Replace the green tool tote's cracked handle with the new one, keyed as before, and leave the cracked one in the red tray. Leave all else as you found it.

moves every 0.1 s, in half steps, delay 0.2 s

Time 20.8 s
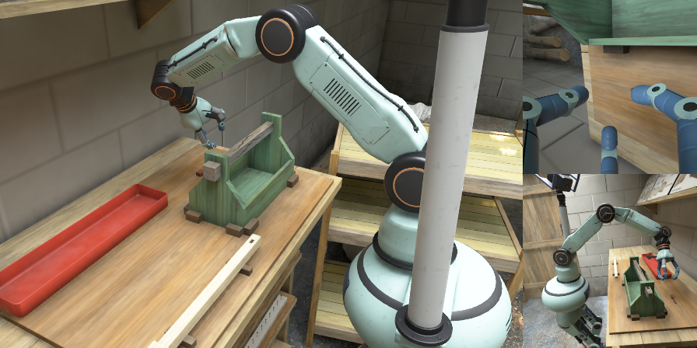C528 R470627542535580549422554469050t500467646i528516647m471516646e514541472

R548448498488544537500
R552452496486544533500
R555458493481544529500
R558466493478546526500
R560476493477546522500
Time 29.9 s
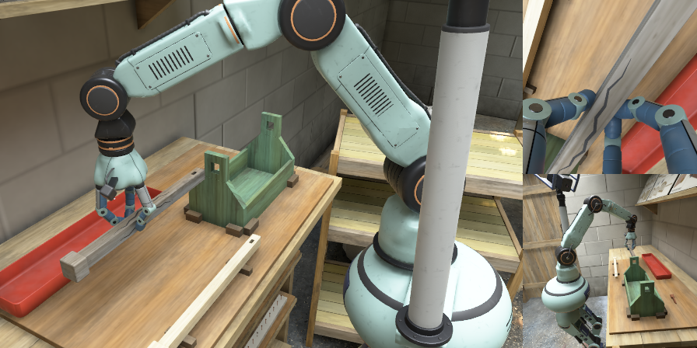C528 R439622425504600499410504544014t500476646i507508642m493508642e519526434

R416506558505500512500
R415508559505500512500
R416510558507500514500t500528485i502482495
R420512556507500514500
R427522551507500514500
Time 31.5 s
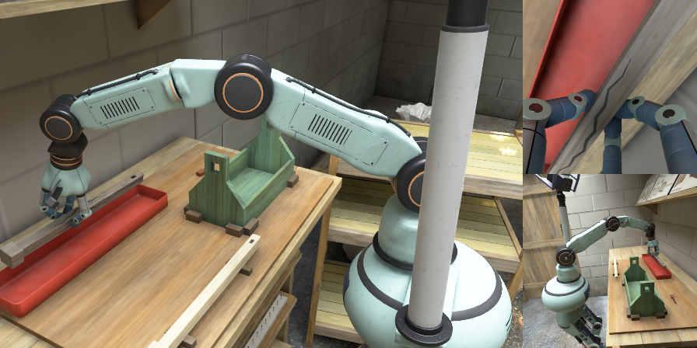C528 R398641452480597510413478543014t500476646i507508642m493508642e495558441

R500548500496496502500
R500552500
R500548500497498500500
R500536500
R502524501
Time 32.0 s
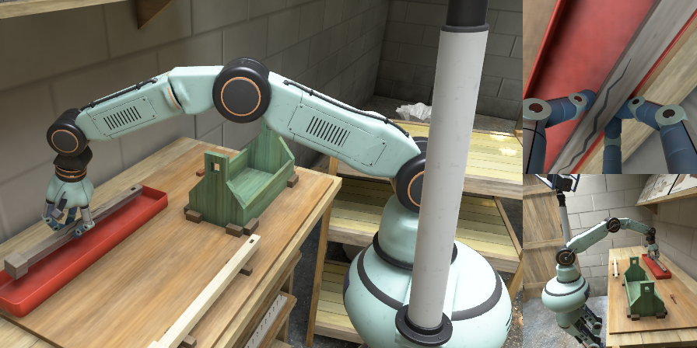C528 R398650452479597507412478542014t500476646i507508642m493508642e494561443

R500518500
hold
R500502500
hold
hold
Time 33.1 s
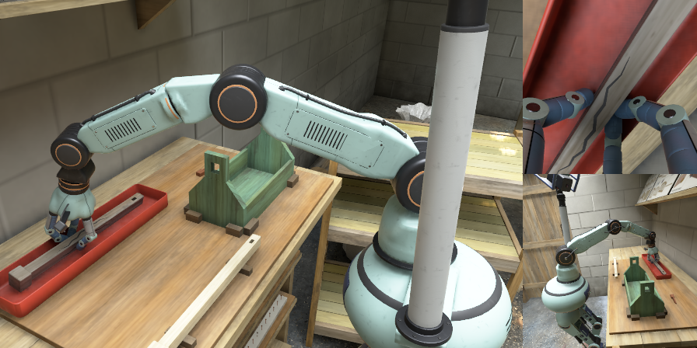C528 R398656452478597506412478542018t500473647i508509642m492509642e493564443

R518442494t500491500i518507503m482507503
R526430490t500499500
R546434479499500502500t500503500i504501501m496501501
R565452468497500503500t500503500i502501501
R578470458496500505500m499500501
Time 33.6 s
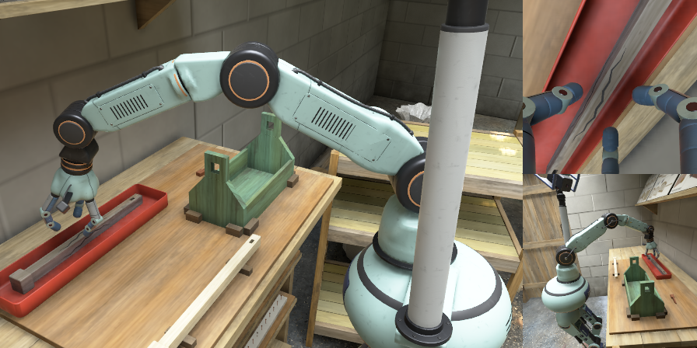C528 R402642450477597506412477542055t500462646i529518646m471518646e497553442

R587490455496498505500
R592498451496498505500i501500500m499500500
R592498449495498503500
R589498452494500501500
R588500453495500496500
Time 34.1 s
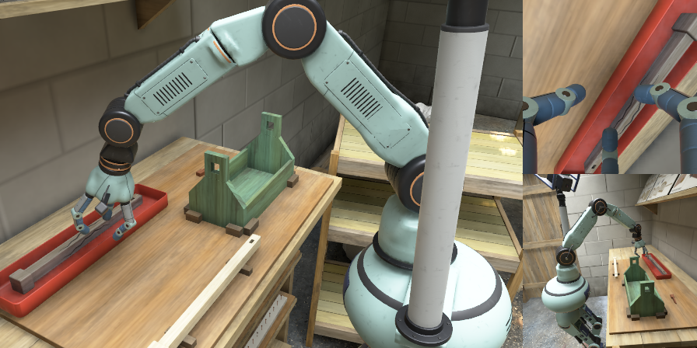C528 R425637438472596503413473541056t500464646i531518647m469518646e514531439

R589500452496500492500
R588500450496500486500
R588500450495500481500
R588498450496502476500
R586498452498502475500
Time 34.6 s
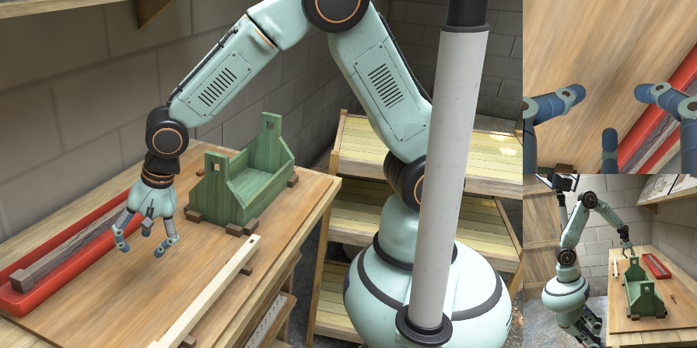C528 R449637425477597499412480542056t500464646i531518646m469518646e527519435

R585500454499502473500
R577508457498502475500
R566516461496500476500
R542522475498500480500
R517524488499500486500
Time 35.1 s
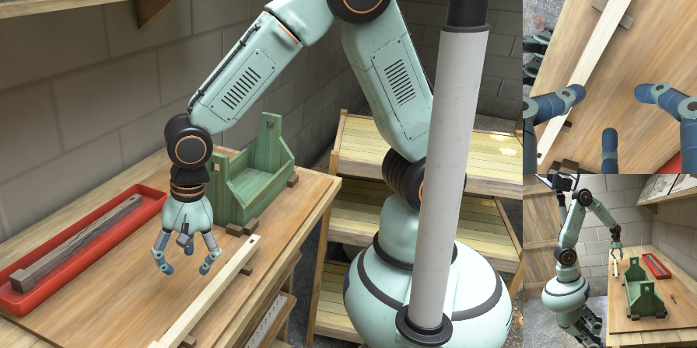C528 R472638413498600498410500544056t500464646i531518646m469518646e534515431

R504516495
hold
hold
R503518500
R504538498
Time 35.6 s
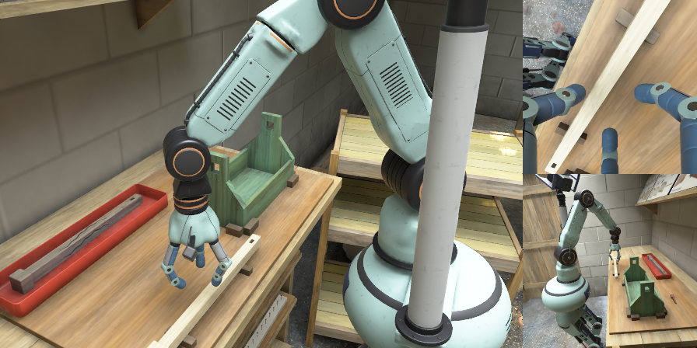C528 R476641410506600497410507544056t500464646i531518646m469518646e531517430

R504550498
R504556498
R503548497
R501534498
R503518500
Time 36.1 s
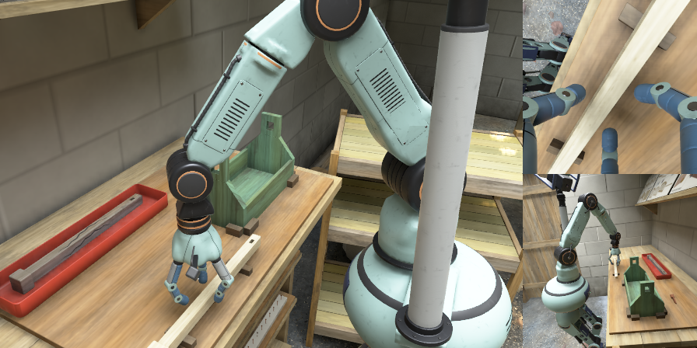C528 R477653410507600497411508544056t500464646i531518646m469518646e525521428

hold
hold
hold
Rt500505500i495497500m505497500
Rt500512500i490494500m510494500
Rt500512500i490494500m510494500
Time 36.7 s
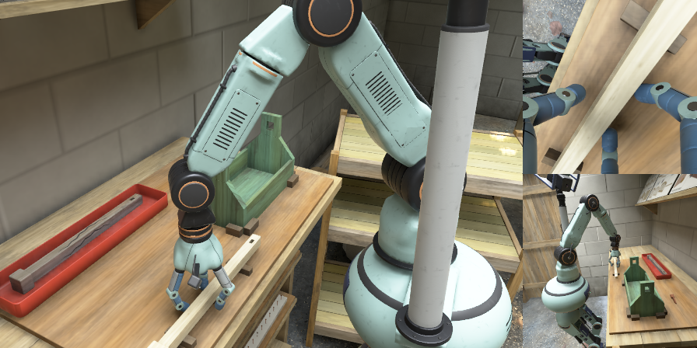C528 R477656409506600497411507544056t500464646i531518646m469518646e523523427

Rt500512500i490494500m510494500
Rt500511500i490494500m510494500
Rt500504498i495497498m505497498
Rt500512493i486491491m513491491
Rt500521488i479485484m521485484
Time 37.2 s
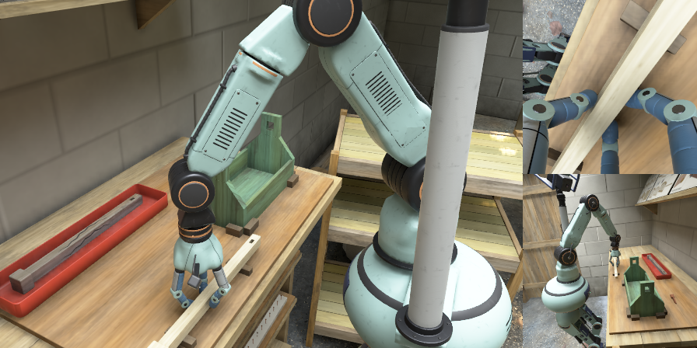C528 R477656409506600497411507544029t500478648i519512647m481512647e523523427

R498496499t500523487i481484485m519485485
R500480500t500526486i487484490m514484490
R499462502i493484493m508484493
R493440505t500524487i493483493m507483493
R485424509i494482492m506482492
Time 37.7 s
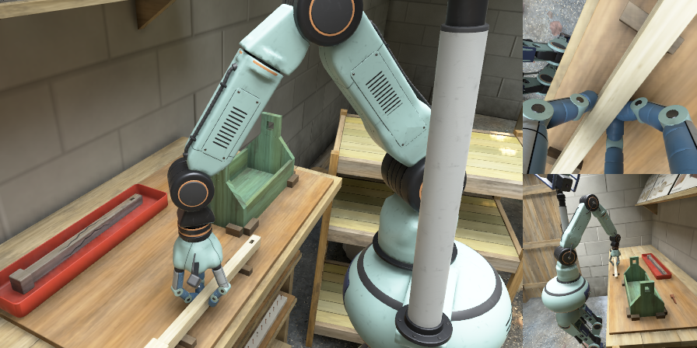C528 R477654409506600497411507544015t500478646i506510641m493510641e524522428

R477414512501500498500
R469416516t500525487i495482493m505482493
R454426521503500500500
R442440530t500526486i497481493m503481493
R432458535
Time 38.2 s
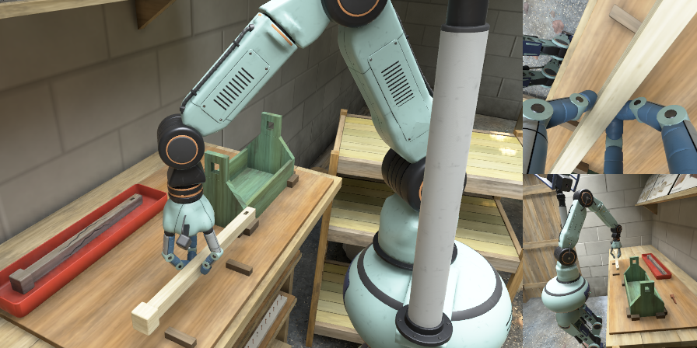C528 R472634412507600497410507544014t500477646i507509642m494509642e533516431

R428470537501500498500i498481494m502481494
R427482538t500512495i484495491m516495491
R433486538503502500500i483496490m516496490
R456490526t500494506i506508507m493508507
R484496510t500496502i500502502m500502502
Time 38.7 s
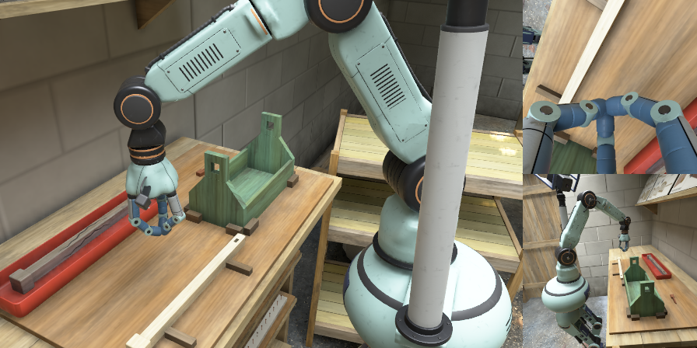C528 R455623421507600498411507544000t500490641i507499640m494499640e527520434

Rt500494504i507505505m493505505
R501500498500500500500t500494502i507505503m493505503
R511504493t500483502i517510503m483510503
R526512488499500502500t500479500i520512501m481512501
R548520477m485509500
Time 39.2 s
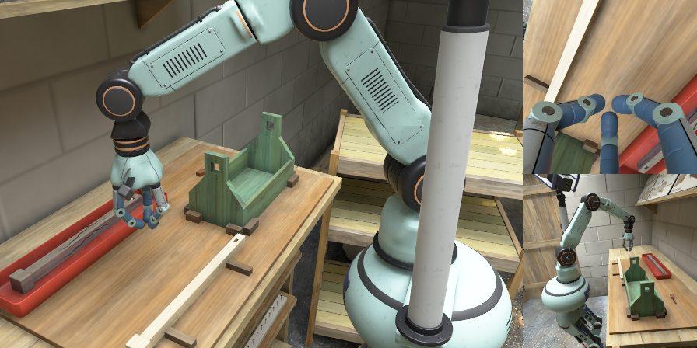C528 R449622424507600499411507545012t500485646i512506645m488506645e523522434

R565526468496500502500
R568538468
R560550472496500502500
R538560479
R516564490
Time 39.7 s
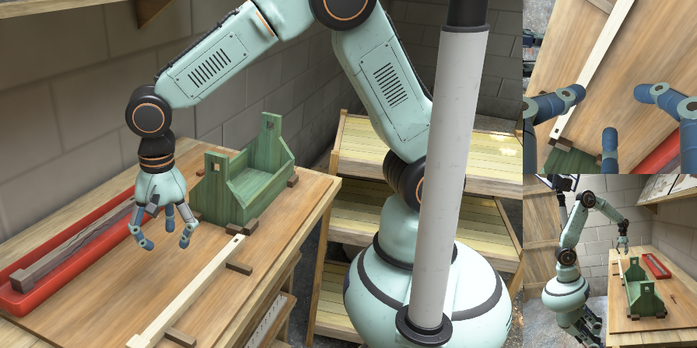C528 R462628418506600497411507545055t500464646i531518647m470518646e530517433

R505558497
R500544500
R500524500
R502510501
hold
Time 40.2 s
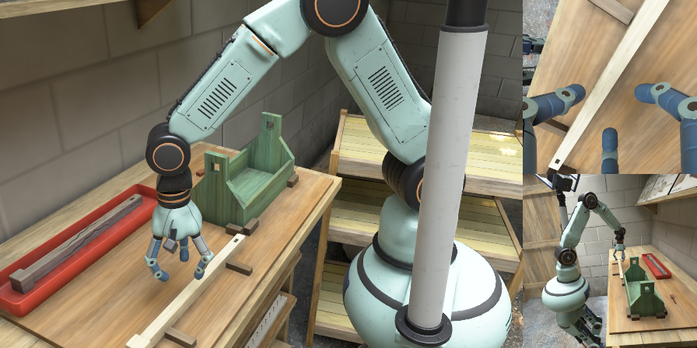C528 R467643415506600496411507545056t500464646i531518647m469518646e525520431

hold
R500518500
R501536498
R501552498
R500556497
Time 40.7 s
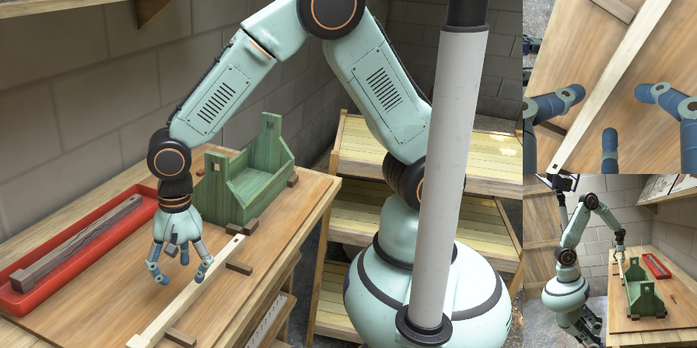C528 R467646415505600496411507545056t500464646i531518647m469518646e524521431

R503548497
R503532497
R501516498
R500506500
hold
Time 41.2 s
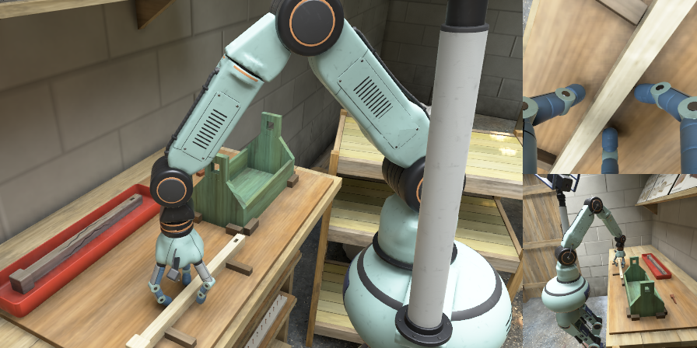C528 R468658415506600496411507545056t500464646i531518647m469518646e517527430

hold
Rt500511500i490494500m510494500
hold
Rt500512500i489494500m510494500
Rt500512500i489494500m510494500
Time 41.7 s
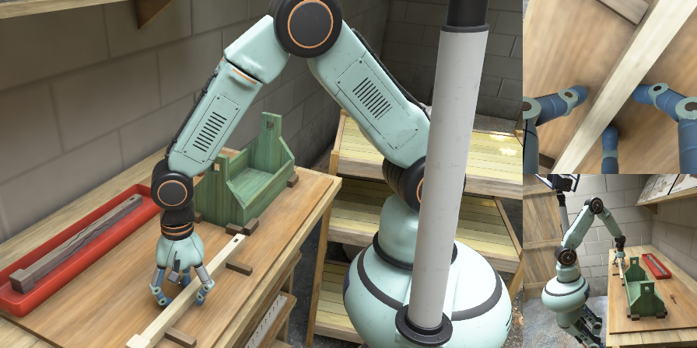C528 R468659415505600496411507545045t500470646i527516647m474515647e517528430

Rt500503499i498499499m502499499
Rt500508496i490493494m511493494
Rt500517490i481487486m520487486
Rt500522488i477484484m523484484
R500490500t500522488i485486489m514486489
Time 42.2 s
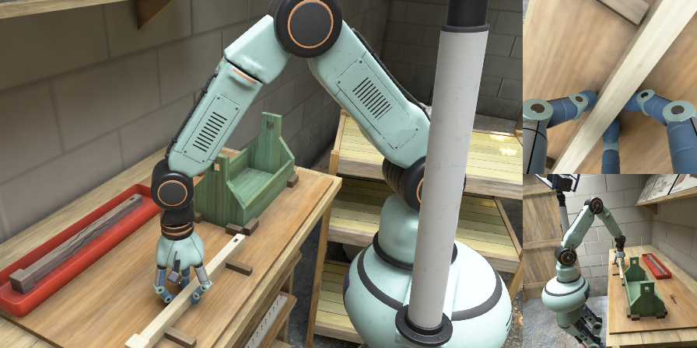C528 R468659415506600496411507545024t500477646i515511645m485511644e517528430

R500476500t500525487i491485493m508485493
R499456502t500523489i487486490m514486490
R495438503m514486489
R492424504
R488418505501498498500
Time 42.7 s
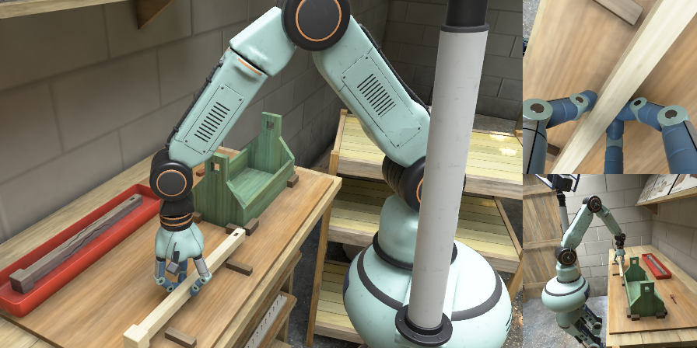C528 R467652415505600496411507545014t500478646i506510641m494510641e520525430

R482416509503498497500
R475420511504500498500
R465430518
R451444525
R442458530501500498500
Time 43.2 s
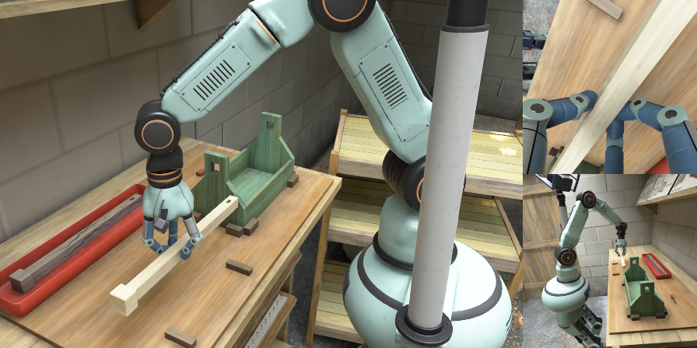C528 R463631417506600497411507544014t500478646i506510641m494510641e529518432

R439472530503500497500
R449482528
R471490525
R491494521502500501500
R500496513
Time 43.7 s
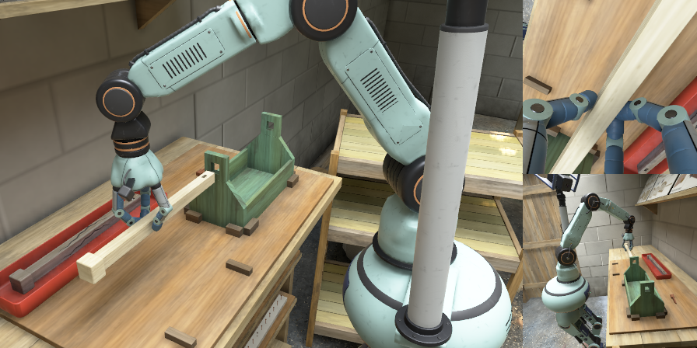C528 R449622425508600498411508544014t500478646i506510641m494510641e523522434

R502498507
hold
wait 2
R502500501
R503500505
R505500509500502500500
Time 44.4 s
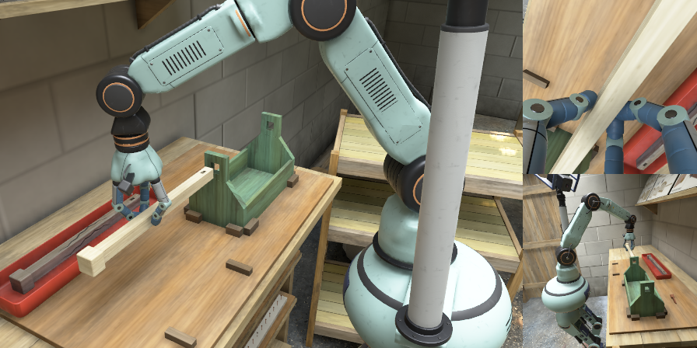C528 R448621428507600499411507544014t500478646i506510641m494510641e523522435

R507500511
R507500511
R505498509503500500500
R504498508
R504500508500500500500
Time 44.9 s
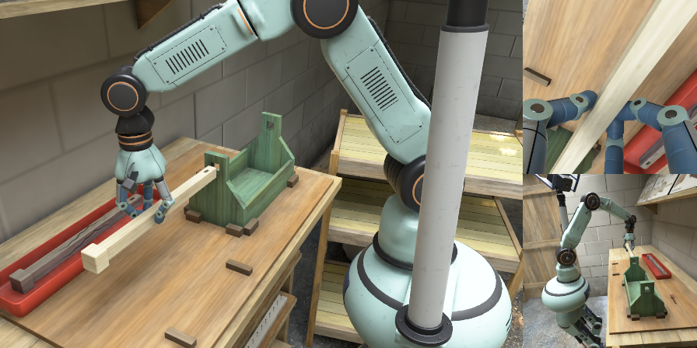C528 R450622430507600499411507545014t500478646i506510641m494510641e524522436

R505500509
R505498509
R504498508
R504500508
hold
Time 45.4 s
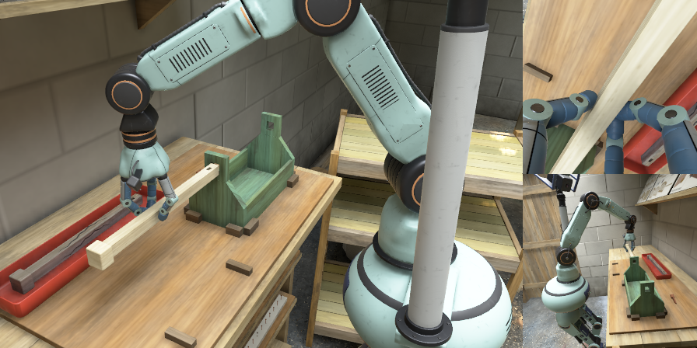C528 R451622432507600499411507545014t500478646i506510641m494510641e525521437

hold
hold
R507500514
R514500527
R521498541
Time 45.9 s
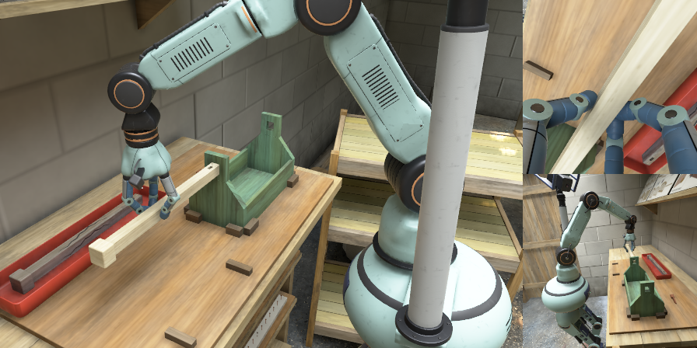C528 R451622433507600499411507545014t500478646i506510641m494510641e525521438

R525498552
R532498565
R539500576
R541498583
R539498582
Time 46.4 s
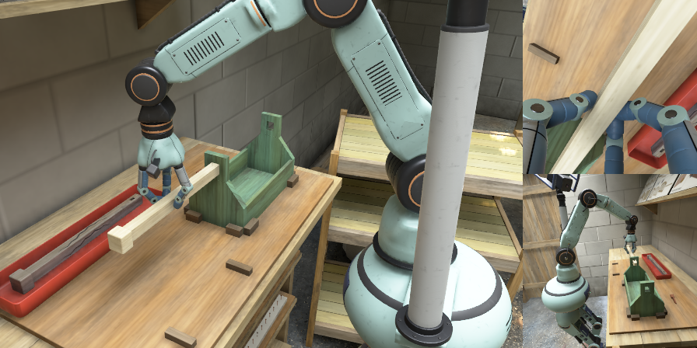C528 R457622445507600499411507545014t500478646i506510641m494510641e530518442

R539498579
R538500573
R527500556
R518500535
R509498518
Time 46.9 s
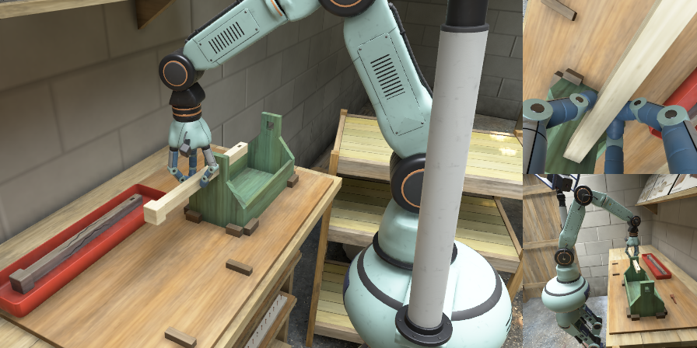C528 R468622467507600499411506545014t500478646i506510641m494510641e537515449

hold
hold
hold
R500502500t500512495i493493495m507492495
R498502499t500501500i499500500m501500500
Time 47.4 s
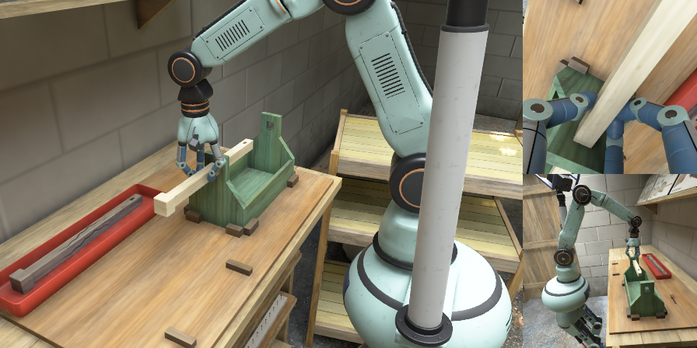C528 R470622471507600499411506545014t500478646i506510641m494510641e538514450

R498502496t500498500i502501500m498501500
R496498492t500496499i503502500m496502500
R495484491t500490500i512505502m487505502
R495466491t500489500i516505504m482506504
R497444495t500495501i515504504m484504504
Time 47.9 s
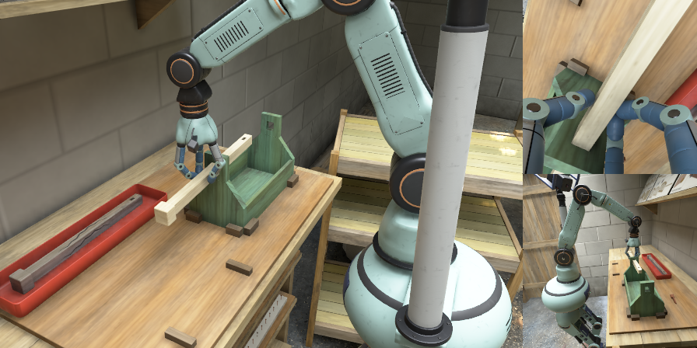C528 R470621470507600499411507545021t500473646i509512642m491512642e537514450

R503432505i510502502
R517440532t500502500i506501501m495501501
R531460560
R537480577497500500500i502500501m498500501
R540494587
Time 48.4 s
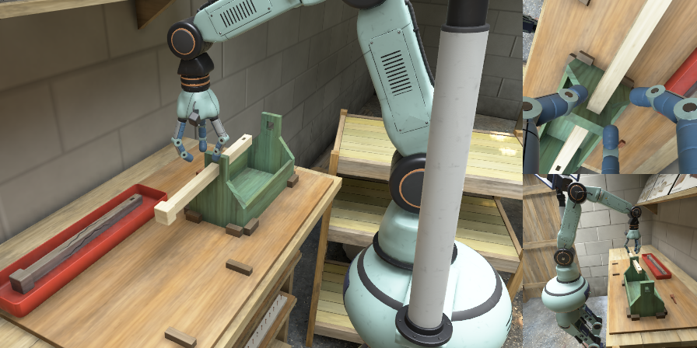C528 R472607474507600499411506545048t500467647i527516646m473517646e543511449

R541504588m499500500
R541508583498498499500
R530526561
R518544538
R509552518
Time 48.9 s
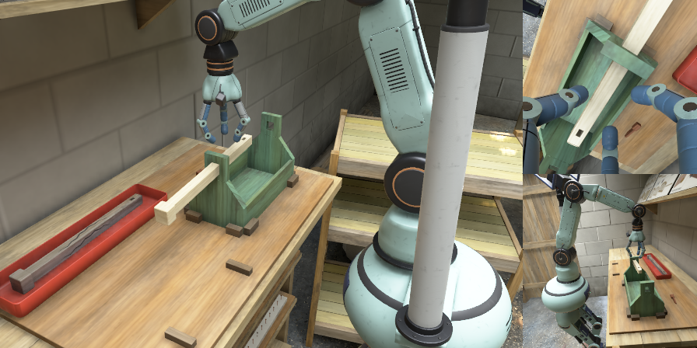C528 R482607496506600496411507544050t500467647i528516647m472517646e547511454

R502552507
R500544500
R498534499
R500518500
hold
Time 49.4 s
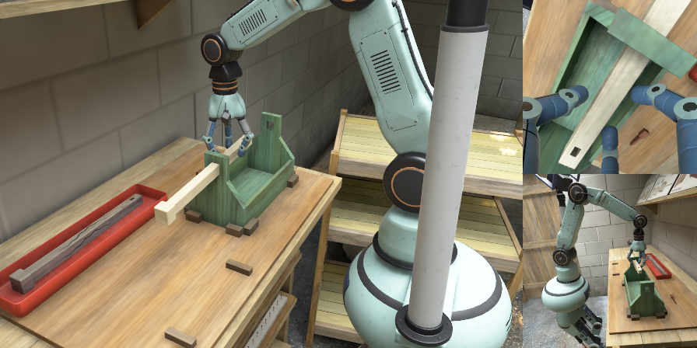C528 R484620500507600497411507544050t500467647i528516647m472517646e543514459

hold
hold
R498500496t500512500i490494500m510494500
R496500492
Rt500512500i489494500m510494500
Rt500501499i498499499m503498499
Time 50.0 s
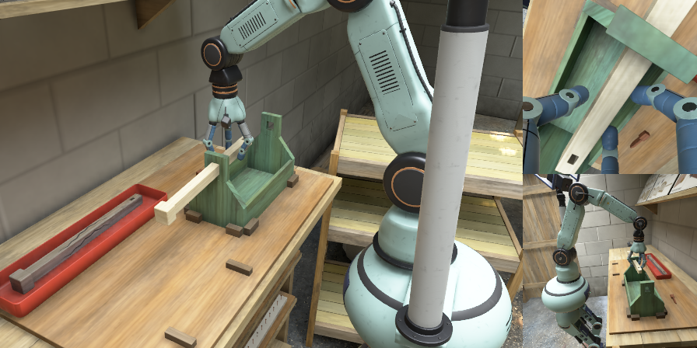C528 R484621499507600497411507544045t500470647i526515647m473516647e542514459

Rt500506497i493495496m507495496
Rt500513493i486490491m514490491
Rt500518491i483488489m517488489
Ri488489492m511489492
R500498500t500520491i493488495m506489496
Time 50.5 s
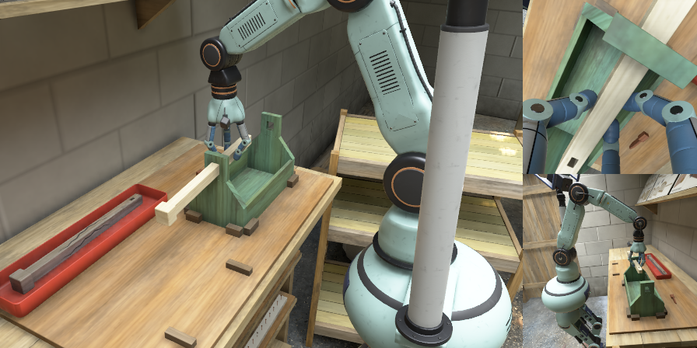C528 R483621499507600497411507544023t500477646i514510644m485511644e542514459

R500498503t500519491i496488496m503489497
R507500516t500518492i497487496m502488497
R518504535
R528504557i497486496m501487497
R537504572
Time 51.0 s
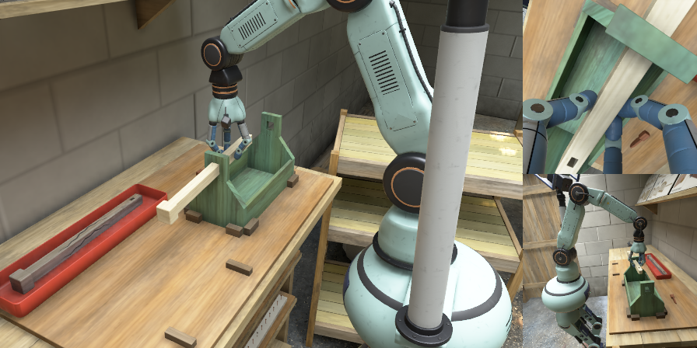C528 R484621501506600497411507544017t500477646i509510642m491510642e542514459

R540502580t500520491i499486496m501487497
R539500579t500519492i490490493m510491493
R532500562
R521500541
R509500520
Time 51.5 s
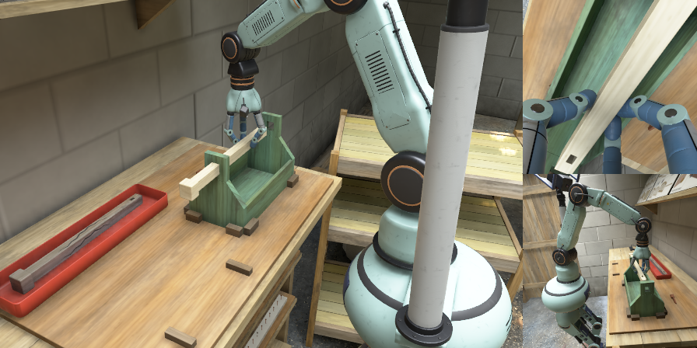C528 R494622520506600496411507544016t500477647i508509642m492509642e543516467

R502500507
R500500500
hold
R500500500
R505500507
R510502513
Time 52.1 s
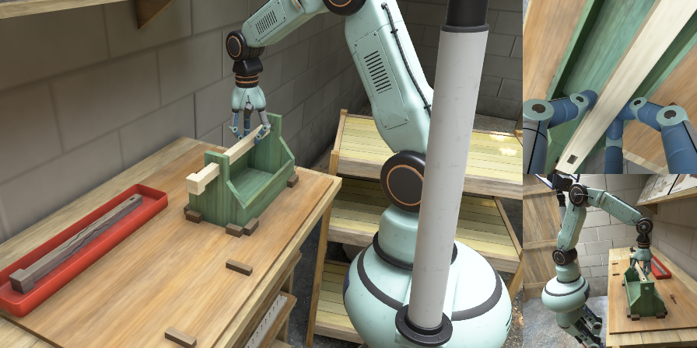C528 R496622524506600497411507544015t500478647i506510642m493510642e544517469

R510502516
R509500518
R507500516
R509500518
R512500523
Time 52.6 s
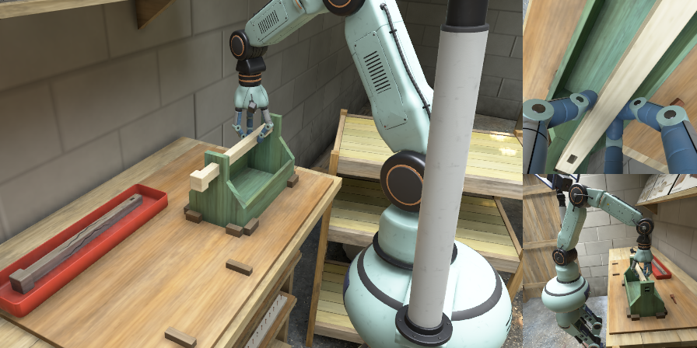C528 R498622528506600497411507544015t500478647i506510642m493510642e544518471

R516498531
R518498535
R516500534
R513500529
R509500520
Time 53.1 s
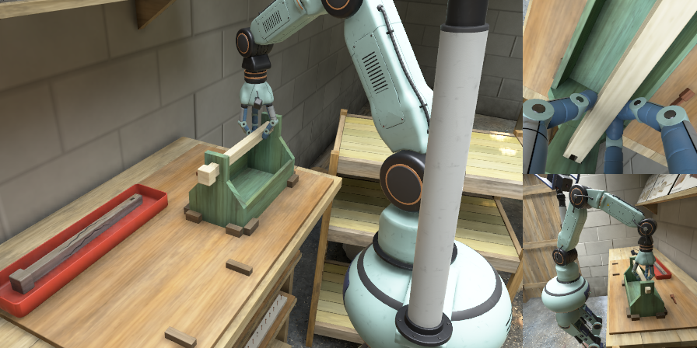C528 R502622535506600497411507544015t500478647i506510642m493510642e544519474

R509500515
R507500511
R504500508
hold
hold
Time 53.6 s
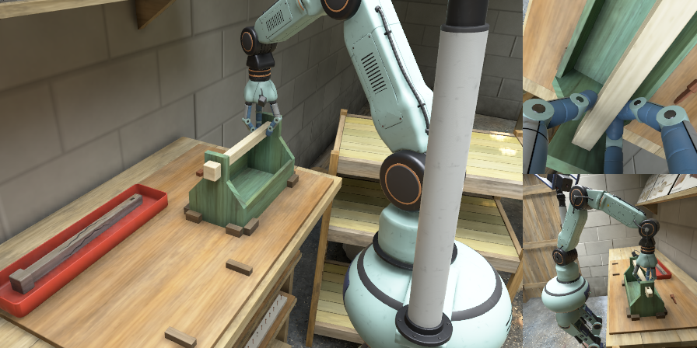C528 R504622540506600497411507544015t500478647i506510642m493510642e545521477

hold
R502498501t500509496i496494497m503495497
R500498500t500501500i499500500m500500501
R500500497t500498500i502501500m498501500
R498496496t500496500i504502500m496502500
R495480491t500495499i510503501m491503501
R493462486i513503503m488502503
R489438491503496500500t500500499i511502503m490501503
